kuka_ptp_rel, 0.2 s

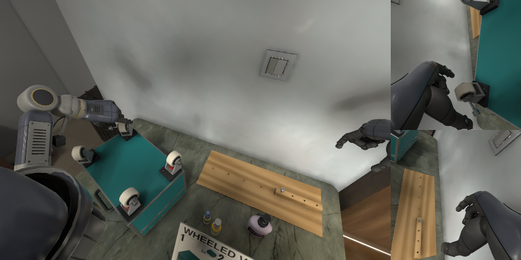R joints 61 75 -58 86 94 -90 -34, 499 -276 361, 0 0 -100, 55 84 0, 48, tips 15 4 124, 15 90 125, 6 44 74, -10 40 66, -21 39 59. L joints 90 50 -49 94 79 -91 -87, 425 472 282, 44 25 -86, -49 87 0, 64, tips 15 7 124, 15 -101 125, 6 -44 74, -10 -40 66, -21 -39 60. Torso joints 629. Base. Camera 107 29 739, 63 24 -74, 36 -93 0

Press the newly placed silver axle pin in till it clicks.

R: GRIP(48.2)
L: PTP_REL {A1 -0.82, A2 -0.96, A3 -0.54, A4 -2.49, A5 -0.93, A6 1.28, A7 -2.67}
L: GRIP(63.7)
L: SET_index({index_x 0.0, index_y 1.1, index_z 0.7})
